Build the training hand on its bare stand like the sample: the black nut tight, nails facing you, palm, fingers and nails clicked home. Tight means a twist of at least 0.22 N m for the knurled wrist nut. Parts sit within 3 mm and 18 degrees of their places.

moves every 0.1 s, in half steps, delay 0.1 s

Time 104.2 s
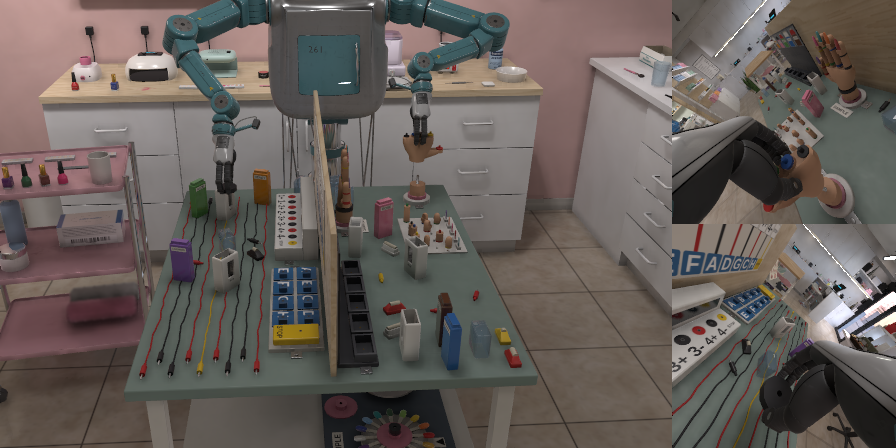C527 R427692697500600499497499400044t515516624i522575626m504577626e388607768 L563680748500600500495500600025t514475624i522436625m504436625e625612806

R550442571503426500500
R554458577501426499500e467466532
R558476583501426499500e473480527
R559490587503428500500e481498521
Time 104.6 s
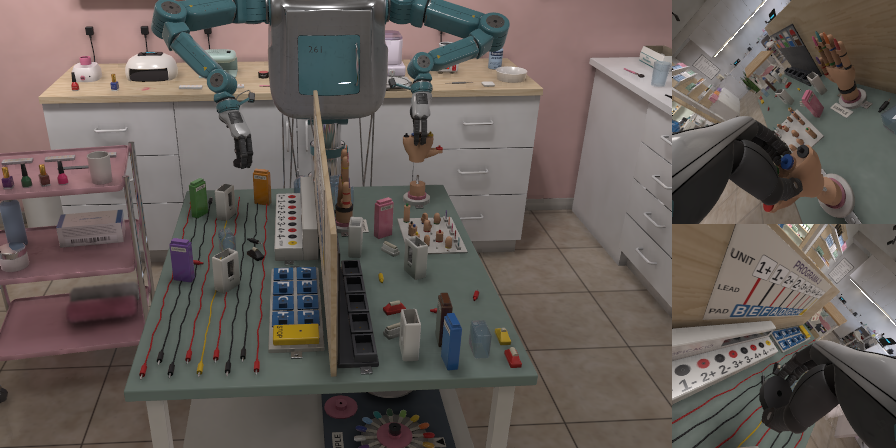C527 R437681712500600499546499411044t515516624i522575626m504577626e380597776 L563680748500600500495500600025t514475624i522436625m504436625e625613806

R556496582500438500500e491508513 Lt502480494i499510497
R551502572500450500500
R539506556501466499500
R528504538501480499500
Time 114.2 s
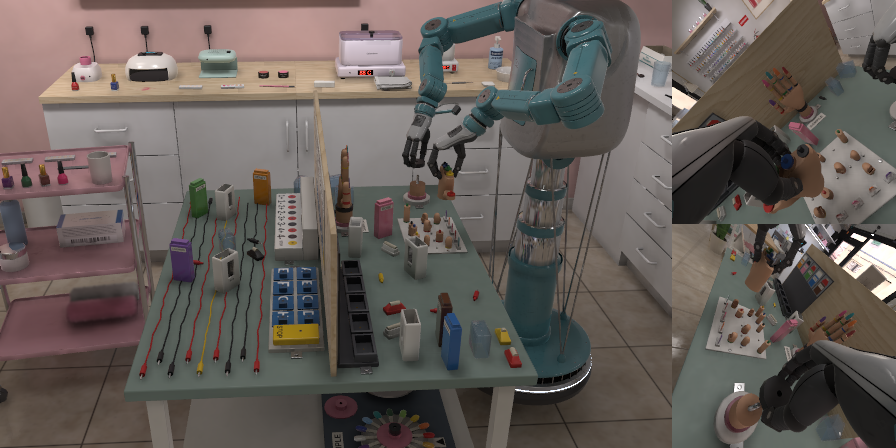C527 R564697747500600500442500419044t515517625i521575625m504576626e586621834 L575680682500600500600500504025t515475624i522436625m504436625e632612620

R504512501
R504510501
R504510501501500501500
R504510501
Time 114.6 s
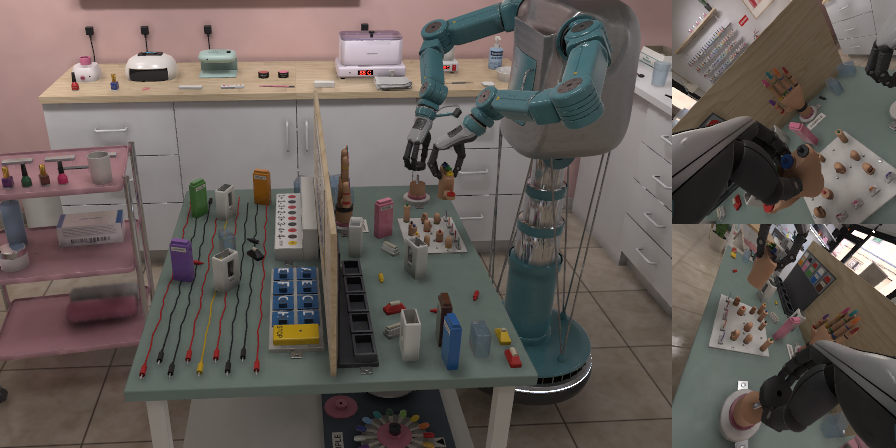C527 R565699747501600501441501419044t515517625i521575625m504576626e587623833 L575680682500600500600500504025t515475624i522436625m504436625e632612620

R504510501t499508499
R504512501
R503512500501500499500
R503512500
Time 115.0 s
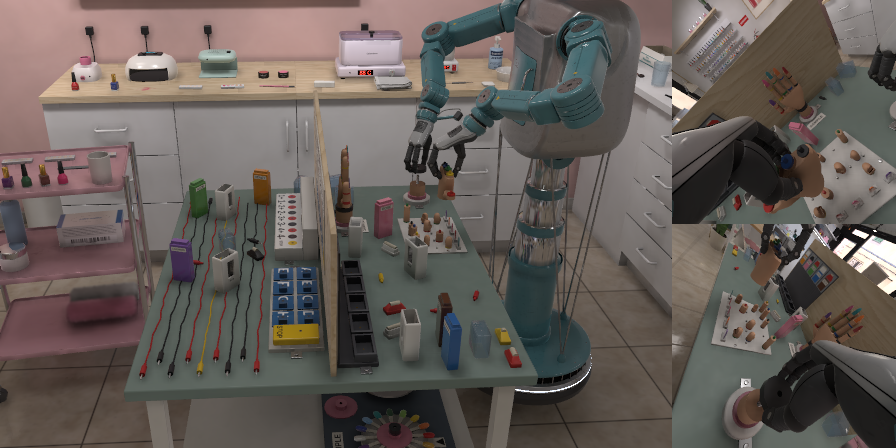C527 R565702747500600501441501419044t514517625i521575625m504577626e588624833 L575680682500600500600500504025t515475624i522436625m504436625e632612620

R503510500
R503510500
R500510500
R500512500
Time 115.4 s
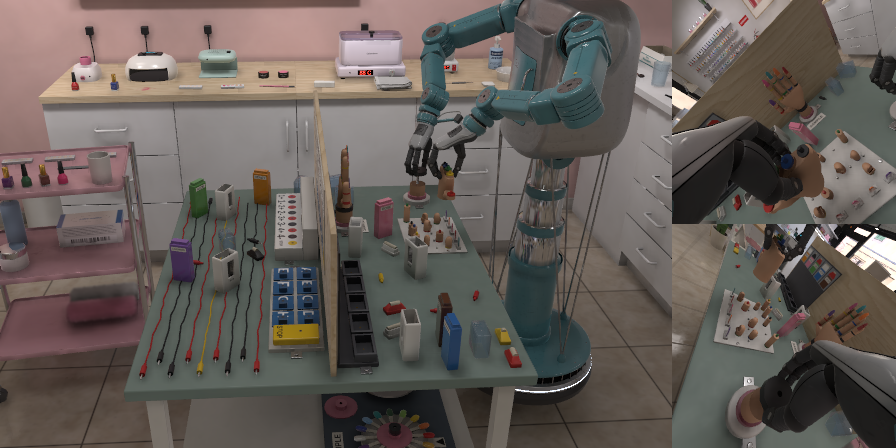C527 R566704747501600502441502419044t514517625i521575625m504577626e588626832 L575680682500600500600500504025t515475624i522436625m504436625e632612620

R500512500
R500510500
R500512500
R499498501t502508499
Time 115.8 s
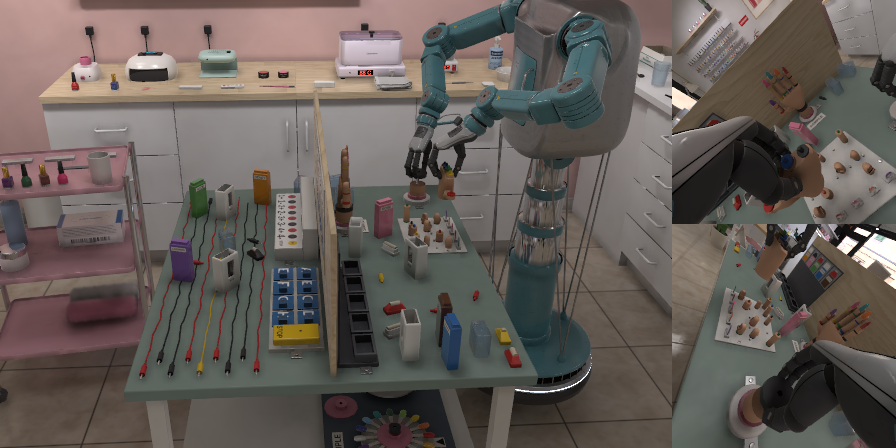C527 R566706747501600502441502419044t514517625i521575625m504576625e588627832 L575680682500600500600500504025t515475624i522436625m504436625e632612620

hold
hold
hold
hold
hold
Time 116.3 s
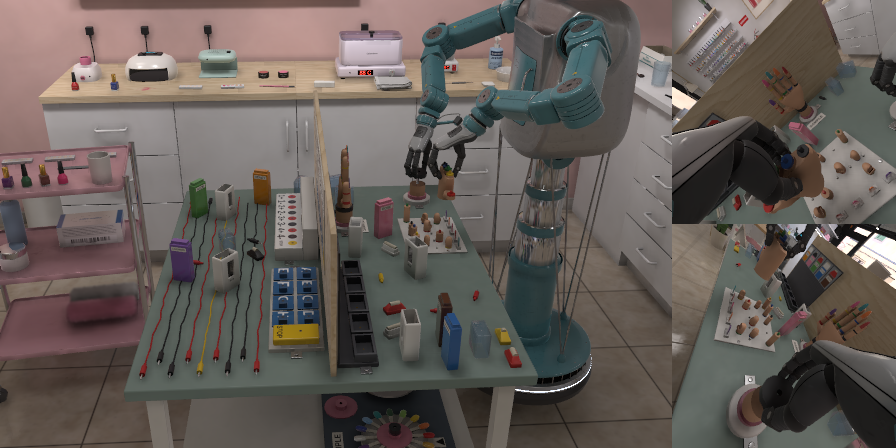C527 R566705747501600502441502419044t515517625i521575625m504576626e588627832 L575680682500600500600500504025t515475624i522436625m504436625e632612620

R500502500
R501504501
R501506501
R500506500
R500506500
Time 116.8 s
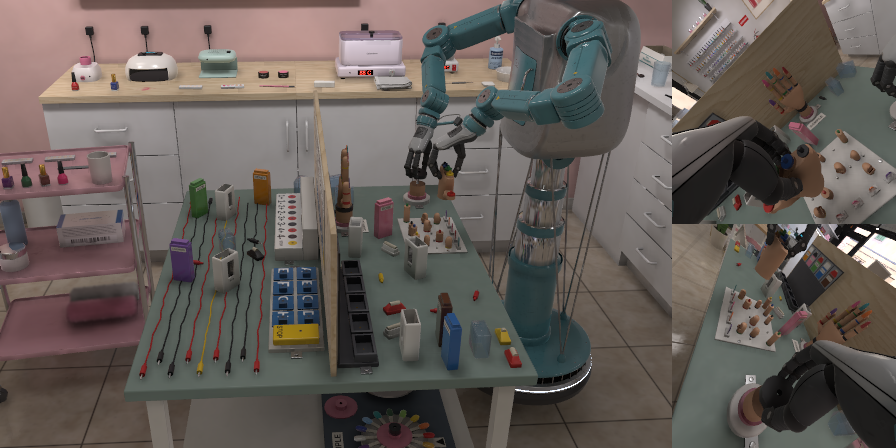C527 R566706747501600502441502419044t515517625i521575625m504576626e588627832 L575680682500600500600500504025t515475624i522436625m504436625e632612620

R501508499500498500500
R503508500
R503508500
R503508500
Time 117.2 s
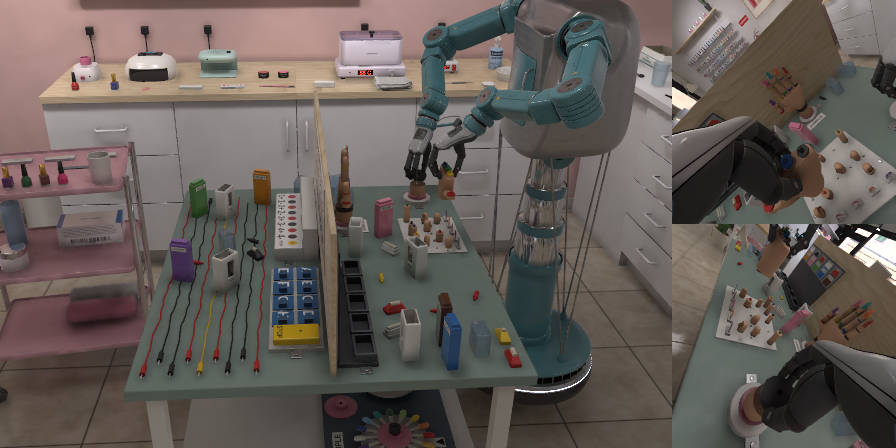C527 R566707747501600502442502419044t515517624i521575625m504576626e589628832 L575680682500600500600500504025t515475624i522436625m504436625e632612620

R503510500
R500500500
R501496499
hold
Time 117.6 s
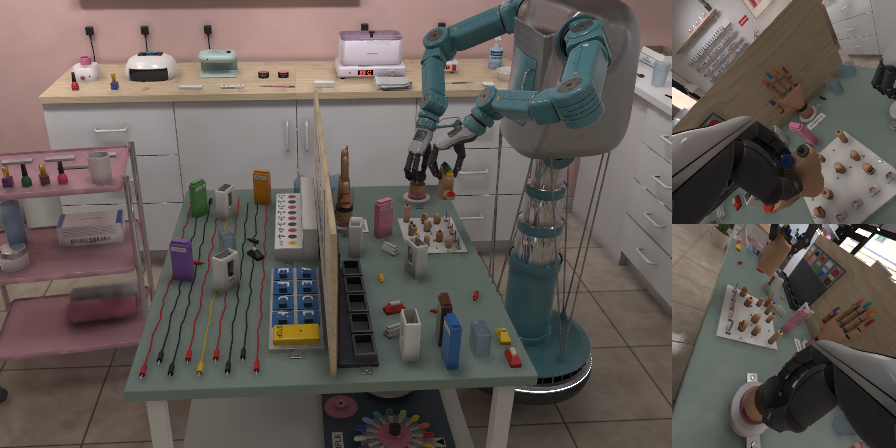C527 R566708747501600502442502419044t514517624i521575625m504577626e589628832 L575680682500600500600500504025t515475624i522436625m504436625e632612620

hold
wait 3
R503502500
R503506500
R503508500
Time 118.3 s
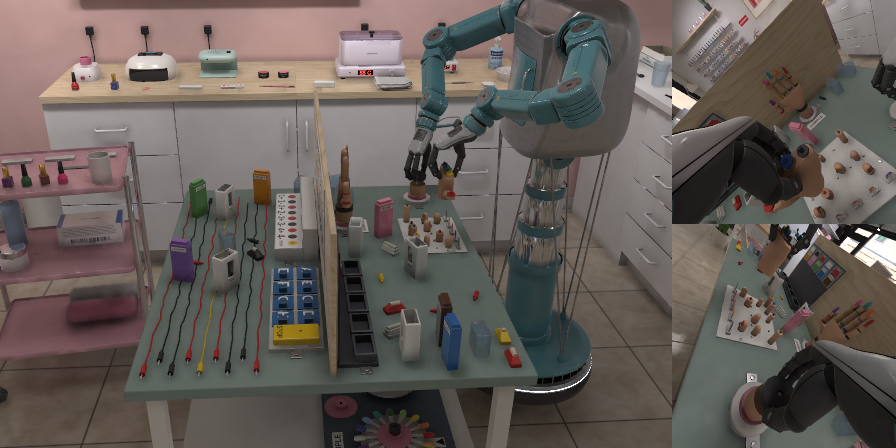C527 R566708747501600502442502419044t514517624i521575625m504577626e589628832 L574680682500600500600500504025t515475624i522436625m504436625e632612620

R503510500
R503510500
R503512500
R501510499
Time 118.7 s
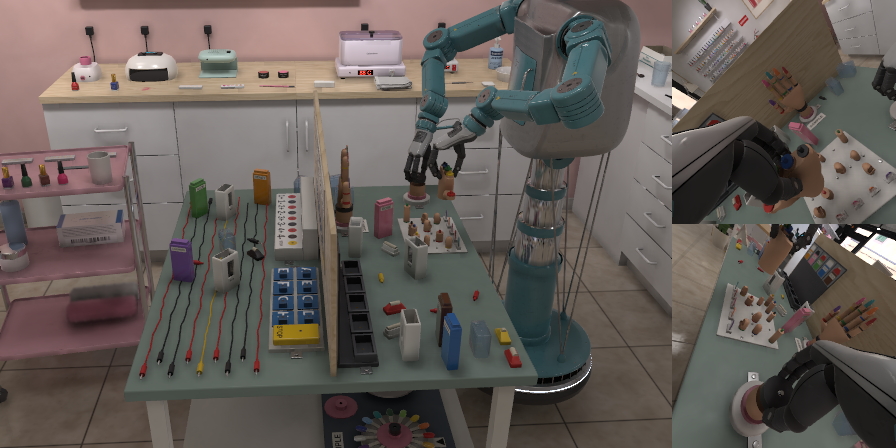C527 R566710747501600502442502419044t514517624i521575625m504577626e589629831 L574680682500600500600500504025t515475624i522436625m504436625e632612620

R501508499
R503506500
hold
hold
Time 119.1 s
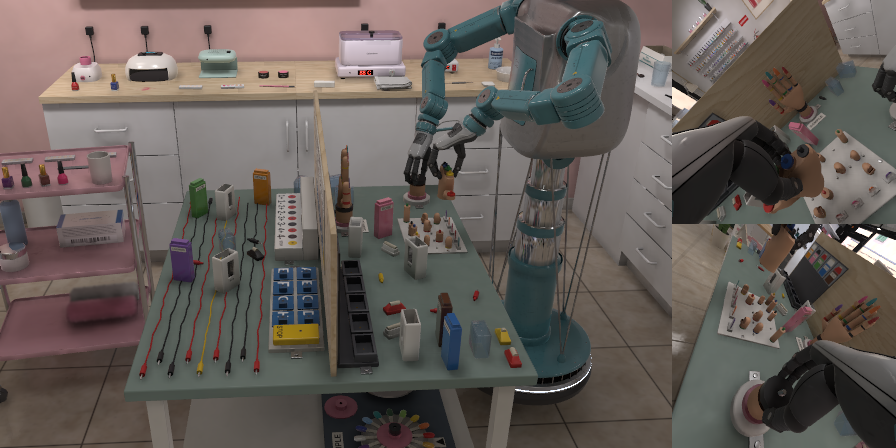C527 R566711747501600502442502419044t514517624i521575625m504577626e589630831 L575680682500600500600500504025t515475624i522436625m504436625e632612620

hold
R503502500499510499500
R503502500500526500500
R503502500500544500500
R503502497501554501500
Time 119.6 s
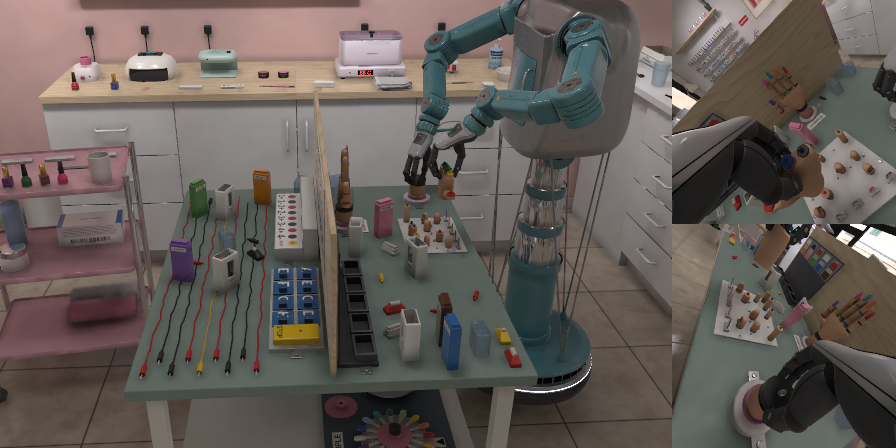C527 R566711747501600502435502424044t514517624i521575625m504577626e591632831 L574680682500600500600500504025t515475624i522436625m504436625e632612620

R503502497500554500500
R504502498500546500500
R503500500500530500500
R503500500501514501500
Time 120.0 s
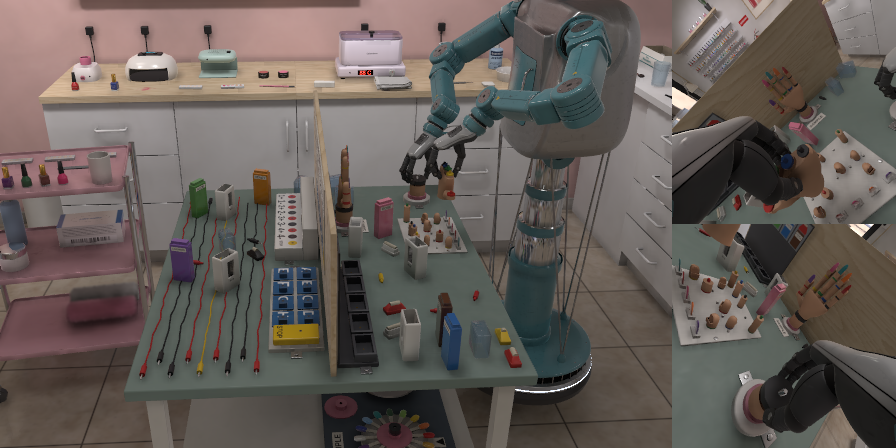C527 R566711747502600501413502451044t514517624i521575625m504577626e596641828 L575680682500600500600500504025t515475624i522436625m504436625e632612620

hold
Lm500510495
hold
R500502497499500501500t502505499i500497500
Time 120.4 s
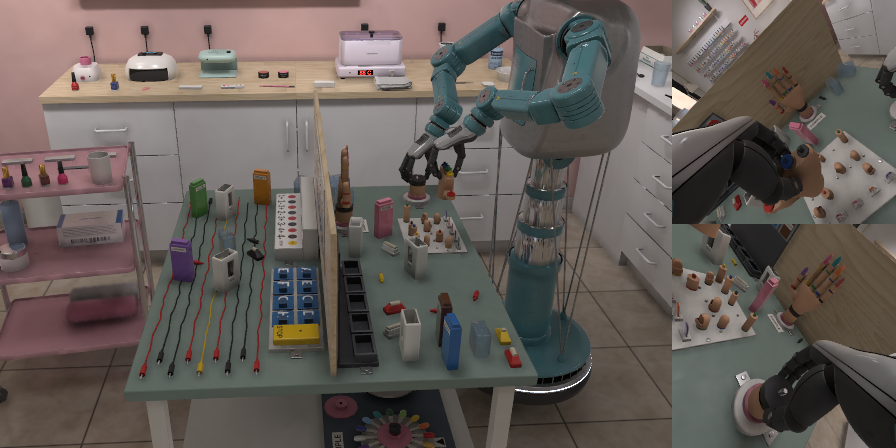C527 R566711747501600502410502457044t514517624i521576625m504577626e596642827 L574680682500600500600500504025t515475624i522436625m504436624e632612620

R494504495496500502500t500501500i500499500m500499500
R487504494496500502500t500499500i500501500m500501500
R483502493i500502500m500502500
R485502487499500501500t501501500i500503500m500503500
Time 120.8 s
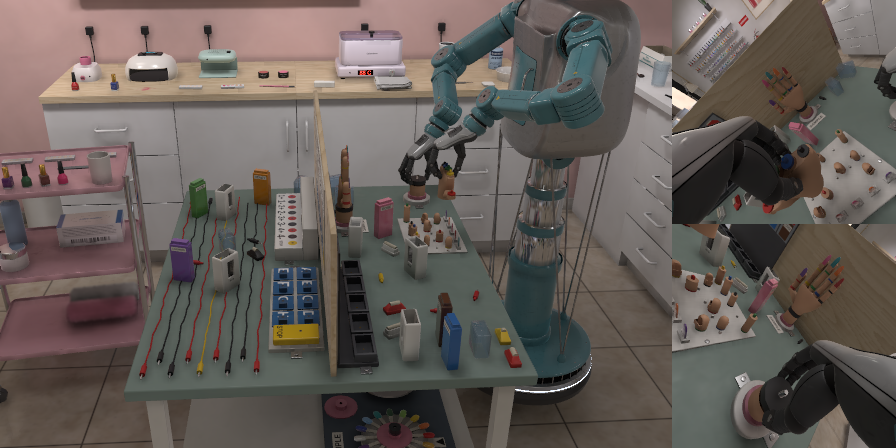C527 R565712747500600500410500457048t513513624i521575625m504577626e597642827 L575680682500600500600500504025t515475624i522436625m504436624e632612620

R488500471t501503500i500503500m500504500e491498471
R486500458t502502500i500506500m500506500
R473500458t502505500m500504499
R458500469t501507500
